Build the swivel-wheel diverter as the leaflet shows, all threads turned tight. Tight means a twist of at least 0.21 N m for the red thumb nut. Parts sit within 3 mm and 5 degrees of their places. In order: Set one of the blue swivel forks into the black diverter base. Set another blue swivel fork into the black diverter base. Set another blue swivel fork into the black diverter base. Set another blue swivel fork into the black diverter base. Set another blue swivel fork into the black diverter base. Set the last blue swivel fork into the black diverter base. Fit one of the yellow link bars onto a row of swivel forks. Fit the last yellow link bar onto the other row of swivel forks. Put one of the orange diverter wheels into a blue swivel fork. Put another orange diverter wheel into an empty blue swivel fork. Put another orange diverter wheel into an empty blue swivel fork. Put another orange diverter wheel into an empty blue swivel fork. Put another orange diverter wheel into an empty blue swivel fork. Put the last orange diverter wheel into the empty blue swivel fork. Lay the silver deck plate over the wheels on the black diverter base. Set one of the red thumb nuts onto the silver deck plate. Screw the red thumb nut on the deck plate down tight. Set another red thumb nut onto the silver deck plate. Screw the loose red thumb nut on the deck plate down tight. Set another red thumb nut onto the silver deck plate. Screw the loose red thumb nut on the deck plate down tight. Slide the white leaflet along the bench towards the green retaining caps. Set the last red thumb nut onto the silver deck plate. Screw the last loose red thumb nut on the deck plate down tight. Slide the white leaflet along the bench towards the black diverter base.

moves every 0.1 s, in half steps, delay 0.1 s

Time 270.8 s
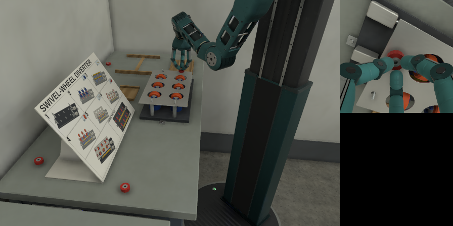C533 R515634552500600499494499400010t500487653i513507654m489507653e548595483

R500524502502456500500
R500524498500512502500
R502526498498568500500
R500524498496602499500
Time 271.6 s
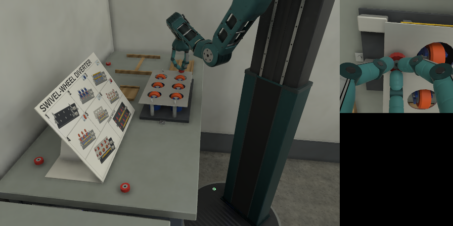C533 R516635552498600501438499422008t500487653i510506651m490506651e545593486

R498522500499548496500m499501502
hold
R498522500498504498500t500501500i503502503
hold
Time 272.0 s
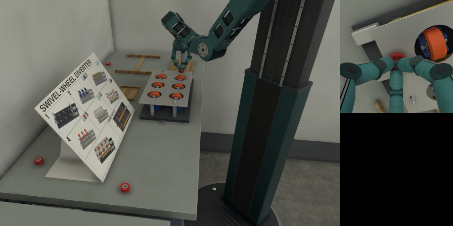C533 R516635552499600501417500444007t500487653i510506651m490506651e540589491

Rm497502503
R498514498
R498500498t500500499i504502503
R498494498500478498500i504502503m496502503
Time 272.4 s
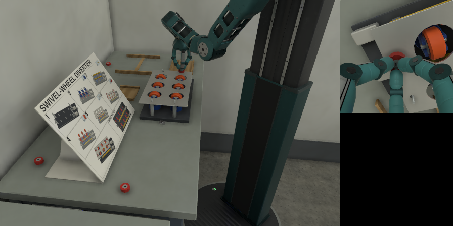C533 R516635552499600500417499444007t500487653i510506652m490506652e540589491

R498496498500434498500i504502503
R501498496500400500500m499500500
R505498495502390500500t500500501i502501501m501499499
R506500499502388500500i501501500m502499498
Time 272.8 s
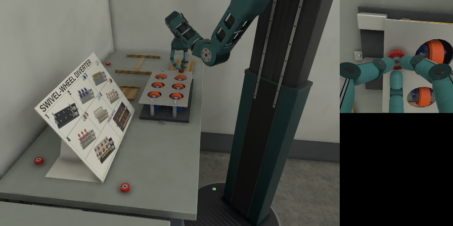C533 R515634552500600499455499410011t500487652i513507655m487507654e544592486

R502500502500388500500i499500499
R501508504500412500500i498499498
R500522502502456502500i498499498
R500526500500512502500
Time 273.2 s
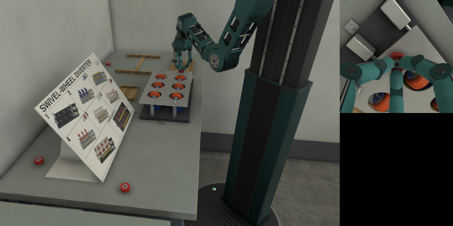C533 R515635552500600500522500403009t500487653i512507653m489506653e551596481

R499524496498566500500
R499524496498602498500
R498524498498614498500
R498524498498616498500m499501502
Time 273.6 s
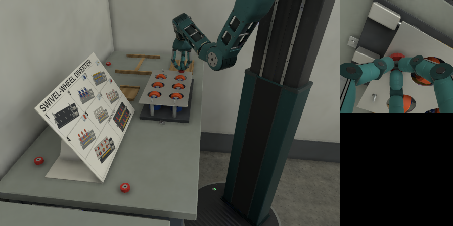C533 R516635552499600501474500403007t500487653i510506651m490506651e549595483

R498522498498616498500i501501502m498501502
R498514498498592498500
R498500500497548496500i502501503
R498494500497492496500t500500499m497502502
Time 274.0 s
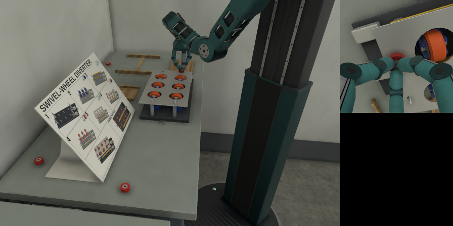C533 R516635552499600501418499442007t500487653i510506651m490506652e541590490

R498494498500436498500m497502502
R501496496500402500500m499500500
R503498495502390500500m501499499
R504498499502388502500t500500501i500500499
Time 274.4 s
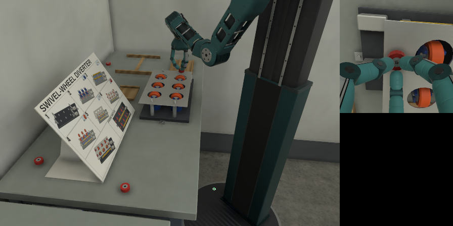C533 R515634552500600499455499411010t500487652i512507654m488507653e544592486

R502500502500388500500
R501508504500412500500
R498524502500456500500
R500526500500512502500
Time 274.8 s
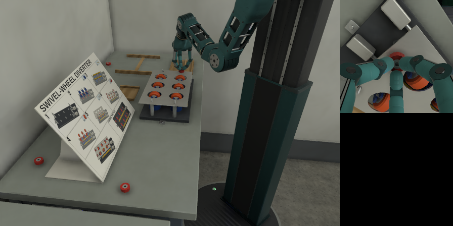C533 R515635552500600500522500403009t500487653i511506652m489506652e552596481

R501524496500566500500
R499524496498602498500i500500501m500500501
R498524498496614499500
R498522498498616498500i502501502
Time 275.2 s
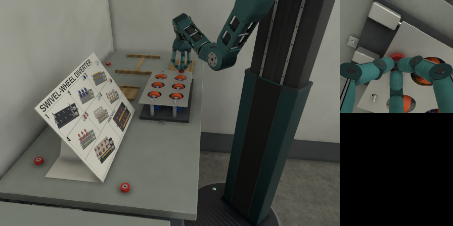C533 R516635552499600501474500403007t500487653i510506651m490506651e549595483

R498522498498616498500m499501502
R498514498497592496500i503502503
R498500498497548496500
R498494498500492498500i504502503m497501503
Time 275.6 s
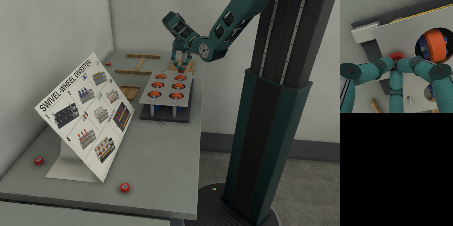C533 R516635552499600500418499442006t500487653i509505652m490506652e541590490

R498494498500436500500
R501496496500402500500i503502501m499501500
R506498497502390500500m501500499
R504498499502388500500i500500499
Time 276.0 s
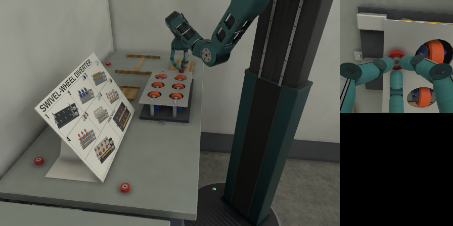C533 R515634552499600499455499411011t500487653i513507654m488507654e544593486

R502500502502388500500i498499499m501500499
R501508504502412500500i498499499
R500524502500456500500
R500526498500512500500
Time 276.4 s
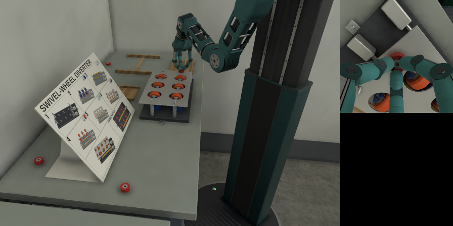C533 R515635553500600500522500403009t500487653i512507652m489506652e552596481

R499524496498566500500
R499524496496602499500
R498524498496614499500
R498524498498616498500m499501502
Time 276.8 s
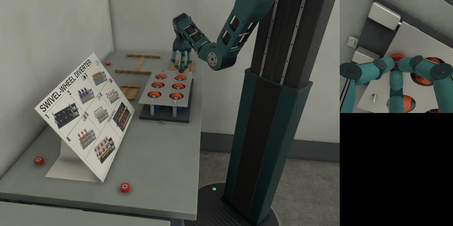C533 R516635552499600500474500403007t500487653i510506651m490506651e549595483

R498522498500616498500i501501502
R498514498500592498500
R498500498497548496500i502501503
R496494501497492496500m497501502
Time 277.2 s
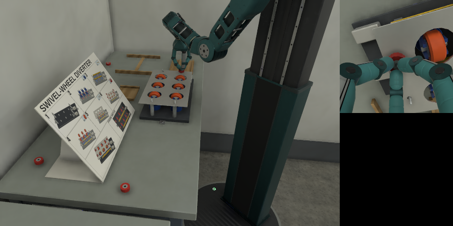C533 R516635552499600501418500442007t500487653i509505651m490506652e541590490

R498494500500436498500i503502502
R501496496500402500500m499500500
R505498495500390500500
R504498497502388502500i500500499m501500499
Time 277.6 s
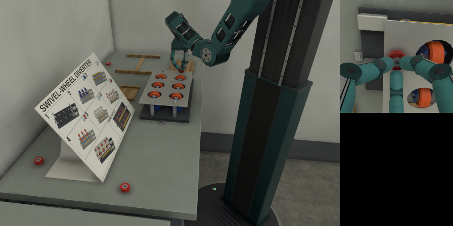C533 R515634552500600499455499411010t500487653i512507654m488507653e544593486

R502500502502388502500
R501508504502412500500i499499499
R500524502500456500500
R500526498500512500500
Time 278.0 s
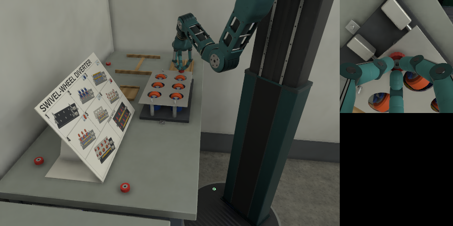C533 R515635552500600500522500403009t500487653i511506652m489506652e552596481

R501524496498568500500
R500524498496600499500m500500501
R498524498496612499500
R498524498498616498500i502501502
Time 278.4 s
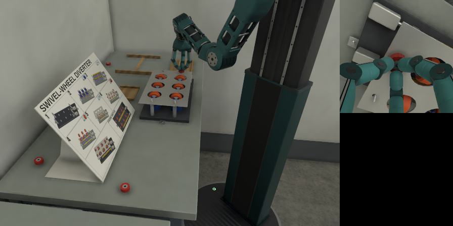C533 R516635552499600500475500403008t500487653i510506651m489506651e549595483

R498522498498618498500m499500502
R498522498499592496500
R498522498499548496500i503502503
hold
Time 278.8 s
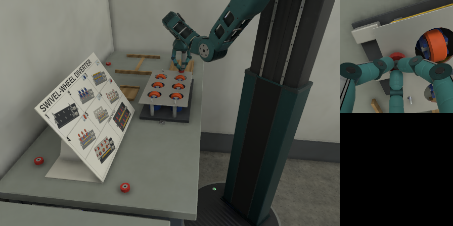C533 R516635552499600501418500442007t500487653i510505651m490506651e541590490

Rm497502503
Ri504502504
R498514498t500500499
R498502498i505503503m496502503
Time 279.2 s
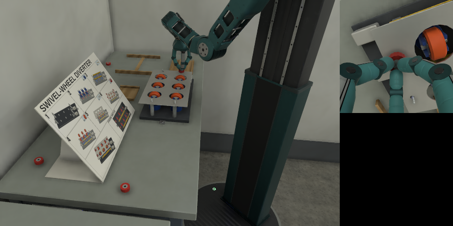C533 R516635552499600501417500444006t500487653i509505652m491505652e540589491

R498496498498476498500i506503503
R498496498500432498500
R502498498500400500500t500500501
R505498495502388500500m500500499
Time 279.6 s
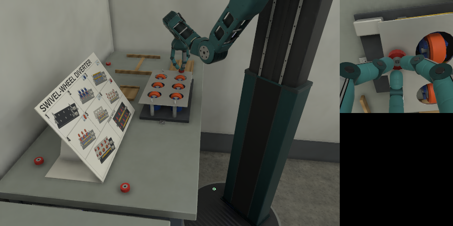C533 R515635552500600499439499421011t500487652i513507654m487507654e542591488

R504498497502386500500m501499498
R502500502502386500500i499499499
R501508504500410500500i497498498
R500524502500454500500
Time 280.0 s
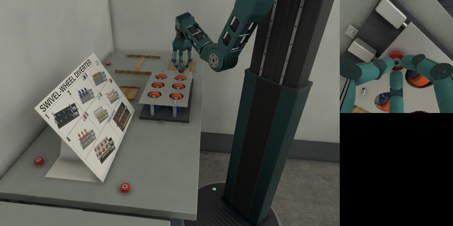C533 R515634552500600500515500401011t500487653i514508654m488507653e550596482

R500526498500512500500
R499524496498568500500
R499524496496604501500m501500501
R498524498498618498500
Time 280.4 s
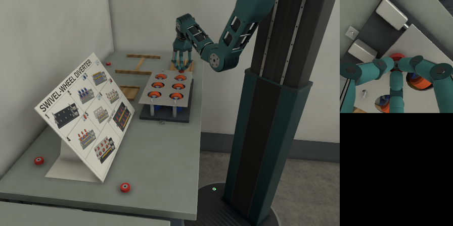C533 R516635552499600500496500400008t500487653i510506651m489506651e551596482

R498524498498618498500
R498524498498618498500
R498514498497594496500i501501502
R498500498499550496500m498501502
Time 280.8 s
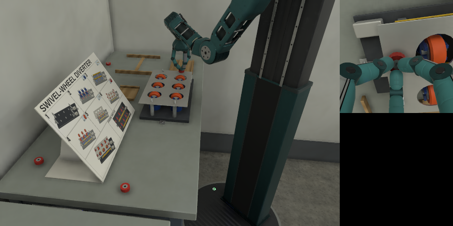C533 R516635552498600501424499435007t500487653i510506651m490506651e543591488

R498494498499490496500i502501502
R500494498500434498500i503502502
R501496496500400500500m498501501
R506496497500388500500i500500499m499500500
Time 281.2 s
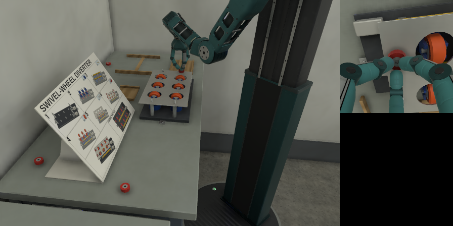C533 R515635552500600499439499421009t500487653i512507653m489507653e542591488

R504498499500386500500m500500499
R502500502502386500500
R500510502502410502500
R500524502500454502500
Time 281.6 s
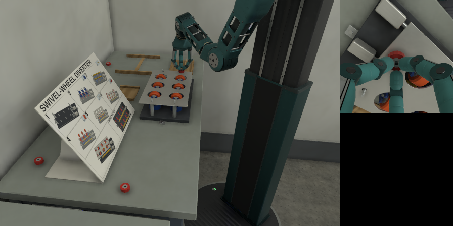C533 R515634552500600500515500401009t500487653i511506652m489507652e550596482

R500526500500512500500
R502524498498570498500i500500501m500500501
R502524498498604498500
R500522498498616498500
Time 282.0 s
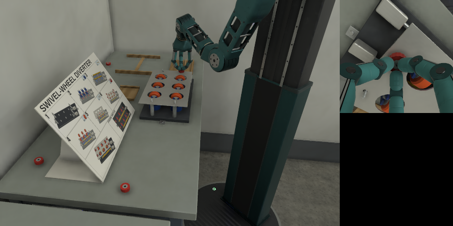C533 R515636552499600501496500400008t500487653i510506651m489506651e551596482

R500522498498618498500i502501502
R500522498498618498500m499500502
R500514498497594496500i502501503
R498500498497550496500i503502503
